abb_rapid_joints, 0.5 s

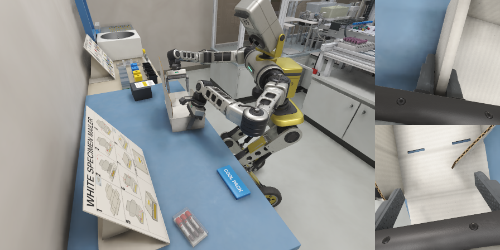R joints 78 28 -63 79 98 -92 -54, 500 -68 838, -10 46 -88, 97 23 1, 103. L joints 87 59 -85 121 -110 88 75, 445 240 804, 36 8 -93, 23 -97 0, 10. Torso joints 234. Base. Camera 440 1047 1399, 1 -81 -59, -100 1 -3
T_ROB_R: MoveAbsJ [77.6,28.1,-63.2,78.8,97.7,-91.7,-53.8], vmax, fine, tool0;
T_ROB_R: g_MoveTo 103.2;
T_ROB_L: MoveAbsJ [87.1,59.3,-84.6,121.1,-110.2,87.5,75.0], vmax, fine, tool0;
T_ROB_L: g_MoveTo 9.8;
Set_torso [233.7];
Set_base [0.0,0.0,0.0];

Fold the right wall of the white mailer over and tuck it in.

T_ROB_R: MoveAbsJ [75.7,31.7,-62.1,86.4,98.0,-91.6,-50.2], vmax, fine, tool0;
T_ROB_R: g_MoveTo 110.0;
T_ROB_L: MoveAbsJ [86.0,59.2,-85.7,120.9,-112.6,86.3,75.6], vmax, fine, tool0;
T_ROB_L: g_MoveTo 7.2;
